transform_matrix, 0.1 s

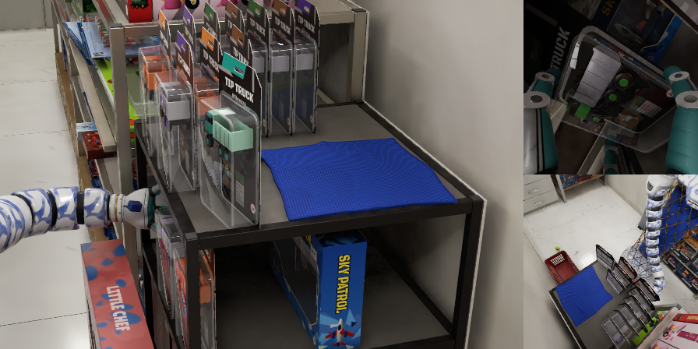R 665 299 675, 95 -30 0, 0 0 -100, 142, tips 0 -80 146, 74 42 144, -74 42 144. Camera 344 -1243 1472, 26 87 -41, 96 -29 1
matrix: -0.301 -0.004 0.954 0.665 -0.954 -0.002 -0.301 0.299 0.003 -1.000 -0.003 0.675; gripper: 0.142; thumb: 0.000 -0.080 0.146; index: 0.074 0.042 0.144; middle: -0.074 0.042 0.144

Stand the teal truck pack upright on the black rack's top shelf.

matrix: -0.301 -0.005 0.954 0.665 -0.954 -0.002 -0.301 0.299 0.003 -1.000 -0.004 0.675; gripper: 0.140; thumb: 0.000 -0.082 0.146; index: 0.067 0.038 0.148; middle: -0.060 0.034 0.149
